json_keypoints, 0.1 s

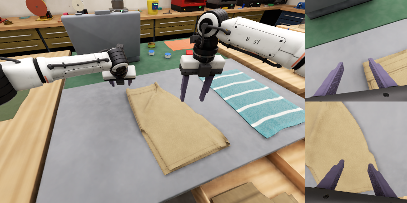R 557 -110 980, 0 0 -100, 11 -99 0, 66. L 696 226 928, 58 24 -78, 30 -95 -7, 70. Base. Head 6 43. Camera 152 8 1322, 73 7 -68, 10 -100 0
{"right": {"points": [556.5, -109.4, 1099.6, 551.9, -66.9, 979.5, 561.3, -152.3, 979.7]}, "left": {"points": [626.1, 196.8, 1021.1, 709.4, 182.8, 924.7, 681.9, 268.4, 930.7]}, "base": [0.0, 0.0, 0.000], "head": [0.098, 0.750]}

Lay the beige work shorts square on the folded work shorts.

{"right": {"points": [558.6, -110.1, 1097.6, 558.8, -65.6, 977.5, 558.5, -155.2, 977.7]}, "left": {"points": [611.8, 187.0, 1027.0, 685.7, 165.3, 924.6, 669.5, 253.4, 933.8]}, "base": [0.0, -0.1, 0.000], "head": [0.100, 0.750]}
